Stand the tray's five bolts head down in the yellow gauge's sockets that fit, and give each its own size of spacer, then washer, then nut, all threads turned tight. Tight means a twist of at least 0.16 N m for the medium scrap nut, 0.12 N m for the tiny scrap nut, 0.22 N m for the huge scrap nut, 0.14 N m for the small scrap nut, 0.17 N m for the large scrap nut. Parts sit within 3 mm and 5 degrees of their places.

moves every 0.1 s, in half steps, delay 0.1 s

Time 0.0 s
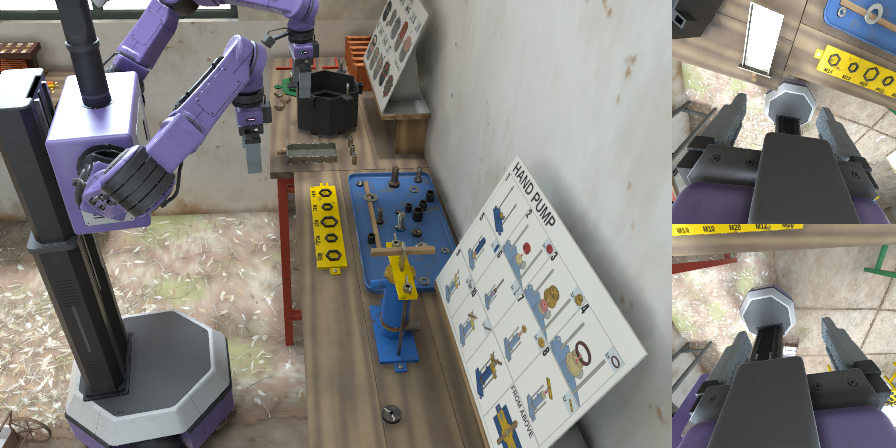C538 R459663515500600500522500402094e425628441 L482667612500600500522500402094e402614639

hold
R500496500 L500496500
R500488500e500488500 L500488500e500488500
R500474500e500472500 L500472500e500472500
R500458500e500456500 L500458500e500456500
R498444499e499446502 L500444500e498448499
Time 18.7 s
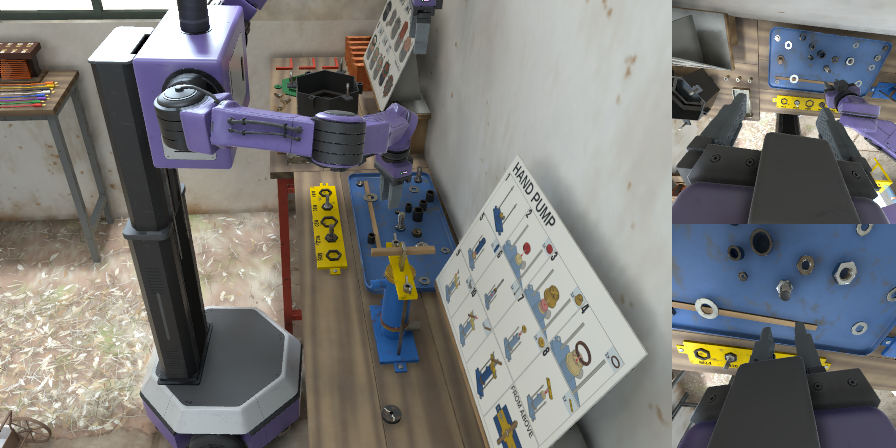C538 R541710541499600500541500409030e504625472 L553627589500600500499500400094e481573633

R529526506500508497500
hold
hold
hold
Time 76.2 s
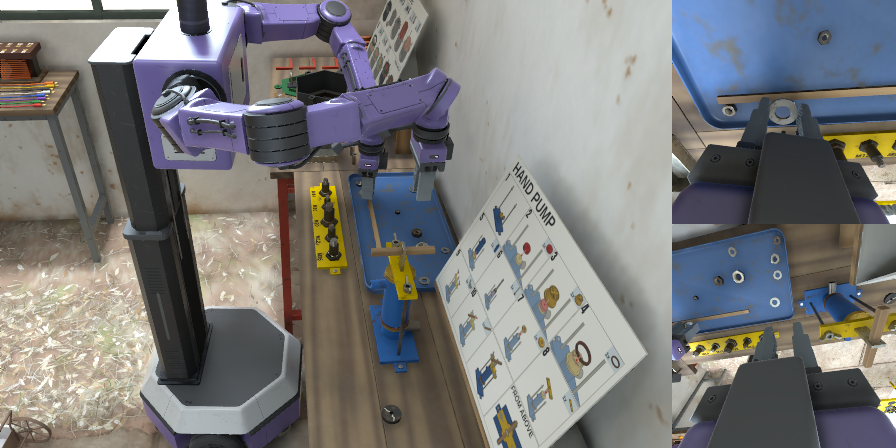C538 R548668491500600500508500400024e481604440 L526722570501600500482500402038e502631642

L400448402e523470433
L406458407e521476429
L421476423
L443490444
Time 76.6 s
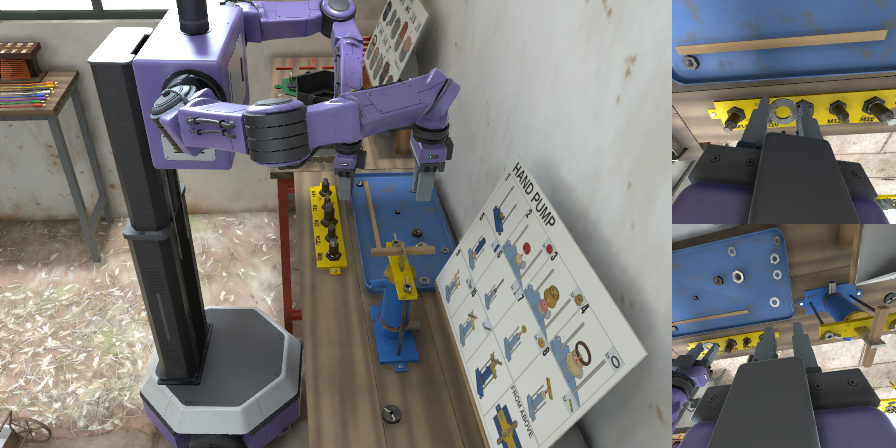C538 R547668491500600500508500400024e481604440 L510713554501600500482500402038e505626632

L466498469
L483500486
hold
hold
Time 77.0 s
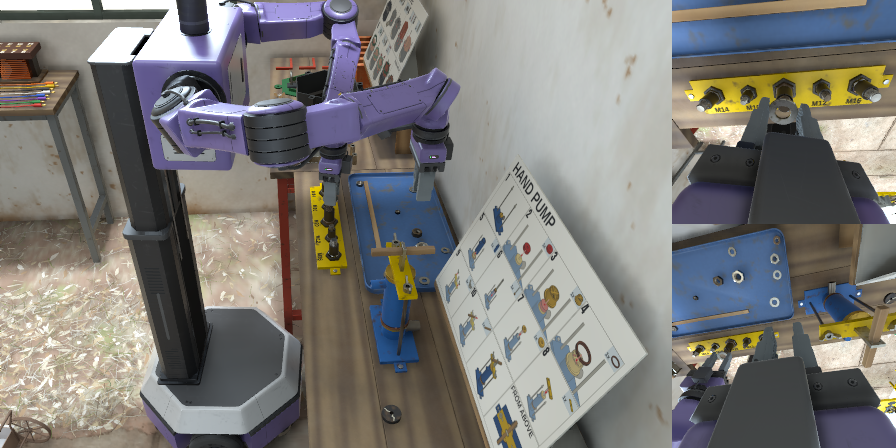C538 R547668491500600500508500400024e481604440 L503711547501600500482500402038e507624625

hold
hold
L501508498500500500504
L501516498
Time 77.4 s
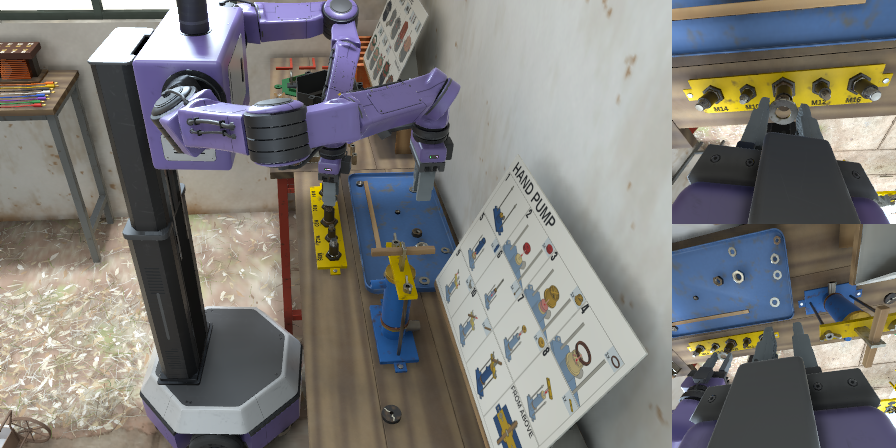C538 R547668491500600500508500400024e481604440 L502711547500600500482500402038e507624625

L500522500
L500524500
L500524500e500518500
L500524500e500520500
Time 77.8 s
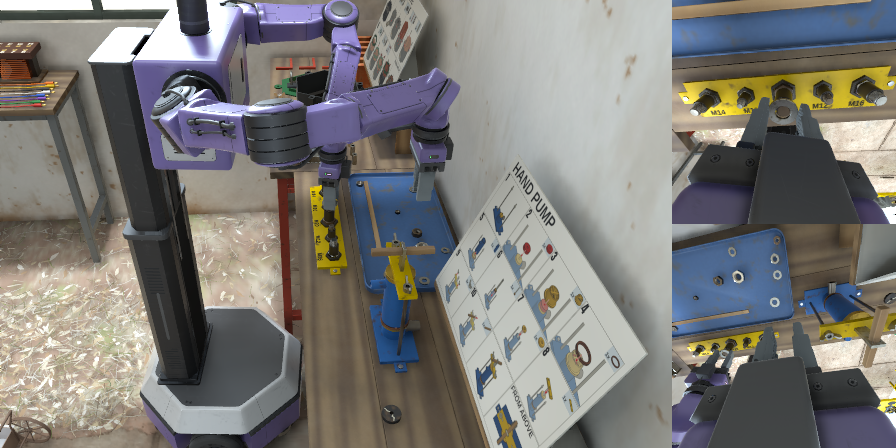C538 R547668491500600500508500400024e481604440 L503715547500600500482500402038e507626624

L500522500
L500518500
L500512500
L500506500498500499500
